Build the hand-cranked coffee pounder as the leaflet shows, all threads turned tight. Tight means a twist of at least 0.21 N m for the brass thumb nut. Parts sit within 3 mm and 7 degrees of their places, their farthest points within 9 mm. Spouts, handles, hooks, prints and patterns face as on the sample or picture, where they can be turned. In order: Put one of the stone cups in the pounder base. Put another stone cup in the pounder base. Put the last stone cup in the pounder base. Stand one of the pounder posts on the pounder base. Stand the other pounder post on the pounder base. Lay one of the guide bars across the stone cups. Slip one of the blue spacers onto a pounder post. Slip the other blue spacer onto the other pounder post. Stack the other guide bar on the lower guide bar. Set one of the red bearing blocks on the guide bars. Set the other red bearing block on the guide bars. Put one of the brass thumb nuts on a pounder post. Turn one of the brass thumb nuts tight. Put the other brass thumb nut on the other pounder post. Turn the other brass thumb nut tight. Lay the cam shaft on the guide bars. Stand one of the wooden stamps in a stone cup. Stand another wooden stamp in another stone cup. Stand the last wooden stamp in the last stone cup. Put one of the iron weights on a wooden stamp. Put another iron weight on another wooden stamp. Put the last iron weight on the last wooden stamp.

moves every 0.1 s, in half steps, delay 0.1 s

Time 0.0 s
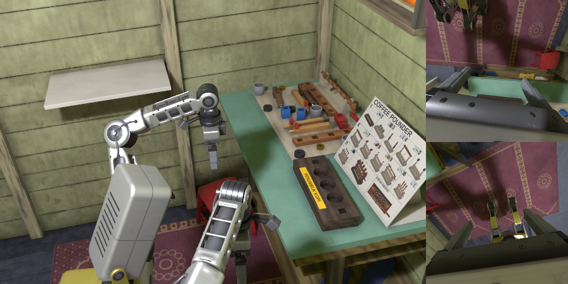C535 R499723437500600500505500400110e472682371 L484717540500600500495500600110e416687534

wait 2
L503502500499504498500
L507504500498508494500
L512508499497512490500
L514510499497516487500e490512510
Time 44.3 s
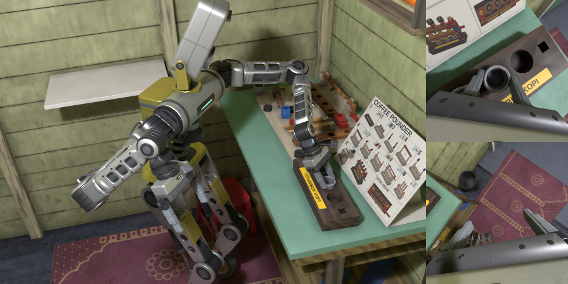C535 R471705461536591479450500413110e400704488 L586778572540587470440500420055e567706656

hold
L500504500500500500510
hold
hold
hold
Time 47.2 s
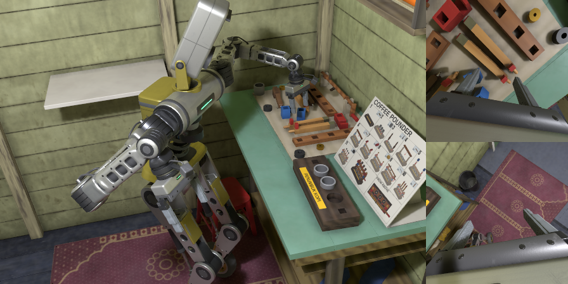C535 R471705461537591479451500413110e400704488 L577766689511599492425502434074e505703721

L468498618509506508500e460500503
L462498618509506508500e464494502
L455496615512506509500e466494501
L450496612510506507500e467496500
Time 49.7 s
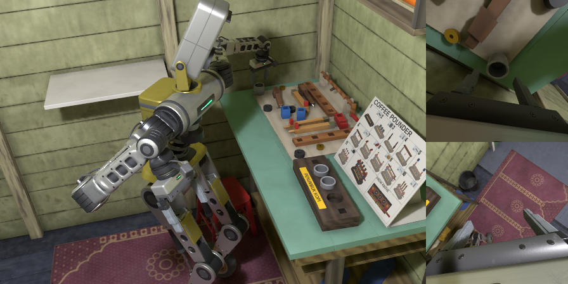C535 R471705461536591479450500413110e400704488 L540774774491599514416500445074e490704722

L502534499
L502530499
L500522500
L498514501
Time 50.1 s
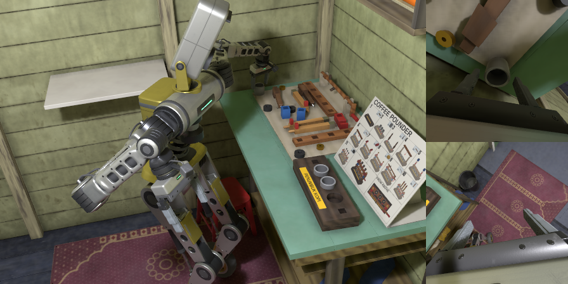C535 R471705461536591479450500413110e400704488 L540780774491599514416500445074e491706722

L500508500
hold
hold
L500500500502500499460
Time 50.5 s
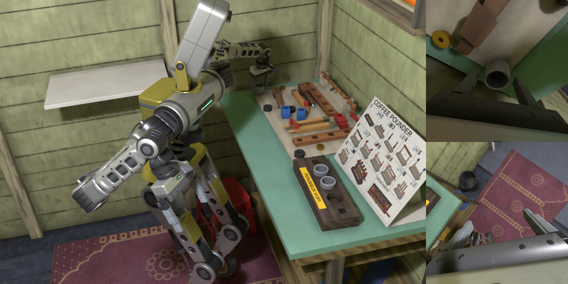C535 R471705461536591479450500413110e400704488 L540782774491599514416500445074e492707722

L500500500502500499460
L498498501500500500460
L498498501500500500490
L500500500500500500490
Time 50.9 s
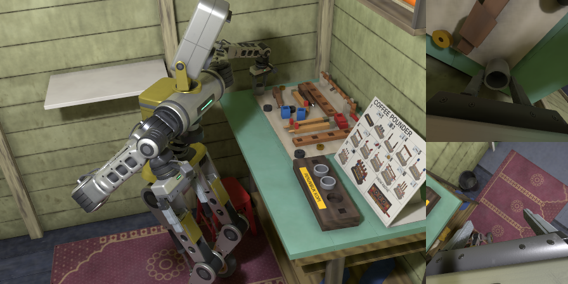C535 R471705461536591479450500413110e400704488 L540782774491598515416500445054e491707722

L500500500500500500490
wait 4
L500488497
L502476493e489494499
L506464475500504500500e480488500
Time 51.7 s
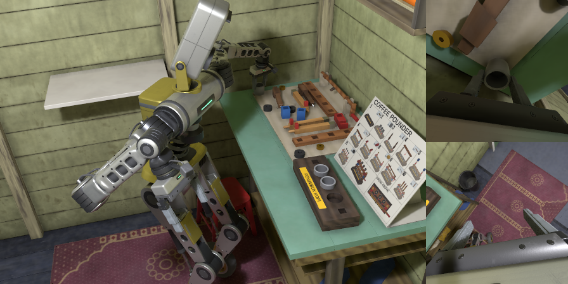C535 R471705461536591479450500413110e400704488 L540781774491599515416501446054e491707722

L511456451500512500500e467480500
L515454425500518500500e460476498
L521458406498522501500e468476497
L524462393498524501500e469480496
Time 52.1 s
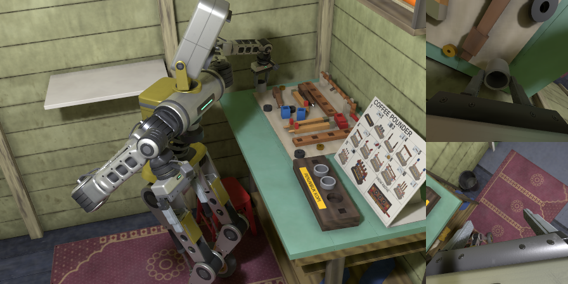C535 R471705461536591479450500413110e400703488 L542772763492598516412501452054e484703722

L526466386500526500500e480486497
L526464384500526500500e493484500
L526464384498526501500e501490502
L526466384498526501500
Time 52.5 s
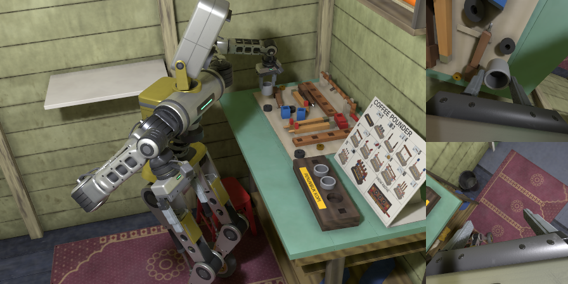C535 R471705461536591479450500413110e400704488 L547765742495598517405501468054e480699721

L528468385498526501500
L526472384498526501500e535496506
L528476382497528500500e545504506
L528484380499528498500e564506504
